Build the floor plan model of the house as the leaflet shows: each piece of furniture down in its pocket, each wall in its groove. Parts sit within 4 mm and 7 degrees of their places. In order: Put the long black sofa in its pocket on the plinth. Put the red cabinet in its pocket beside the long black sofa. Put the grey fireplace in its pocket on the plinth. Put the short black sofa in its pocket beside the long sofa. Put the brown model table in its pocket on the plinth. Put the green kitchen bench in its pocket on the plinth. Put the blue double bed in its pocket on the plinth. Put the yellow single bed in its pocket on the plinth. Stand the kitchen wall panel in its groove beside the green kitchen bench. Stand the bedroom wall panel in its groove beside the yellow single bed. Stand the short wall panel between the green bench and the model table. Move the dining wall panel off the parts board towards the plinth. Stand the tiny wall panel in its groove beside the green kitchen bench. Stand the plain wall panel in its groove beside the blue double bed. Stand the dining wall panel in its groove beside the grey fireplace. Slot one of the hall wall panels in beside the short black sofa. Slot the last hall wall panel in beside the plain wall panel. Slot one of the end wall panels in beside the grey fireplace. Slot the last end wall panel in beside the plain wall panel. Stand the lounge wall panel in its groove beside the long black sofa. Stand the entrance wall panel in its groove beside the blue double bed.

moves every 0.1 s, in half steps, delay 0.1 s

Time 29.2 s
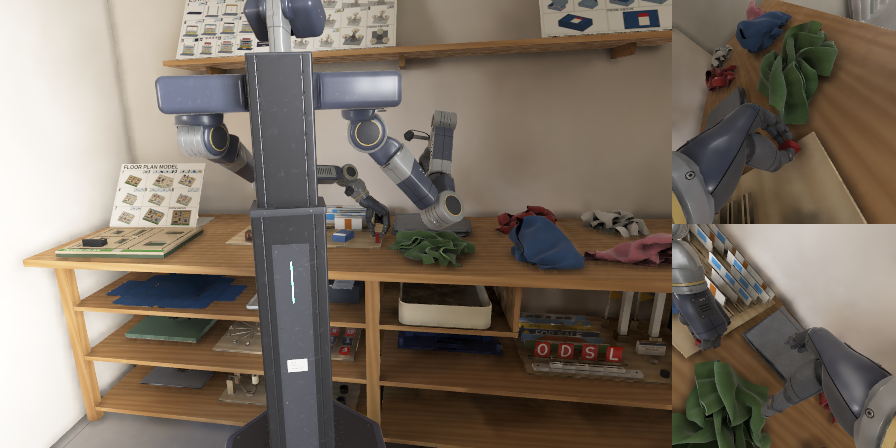C514 R576557609500600500491500600096t515488623i521606624m504606625r487607622l472604602e571563534 L534602614499600500402499519009t516465624i523440625m506443626r490460561l479460555e441543587

L498484496r500499497l500500498
L498464496
L497436499500498500500e489474517
L495414498500496500500i498509497r499499499l500499499e483466523
L477418499502484499500e459478524
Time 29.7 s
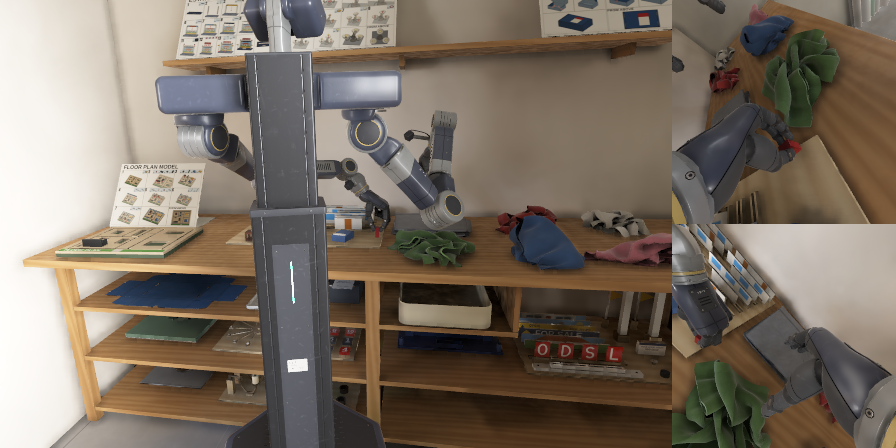C514 R576557609500600500491500600096t515488623i521606624m504606625r487607622l472604602e571563534 L534595614499600500402499519008t516466624i524441625m506443626r490459557l479460552e440540589

L452440496503470501500e431494523
L422466494501464502500r500499499l500499499e409508516
L398482495501466502500
L393492495501466502500
L400498494499462503500
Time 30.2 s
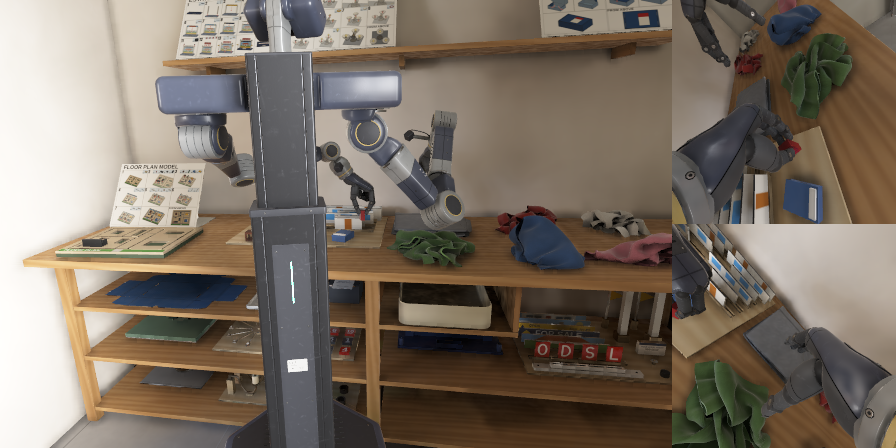C514 R576557609500600500491500600096t515488623i521606624m504606625r487607622l472604602e571563534 L518580614499600502400499493008t516465624i524441625m506443626r490458556l478458551e418540594

L405502496500460504500e418518482
L405502496500462504500e423514478
L405500496500462504500e428518470
L403500497500460504500e435520467
L403502497500460504500e437518463
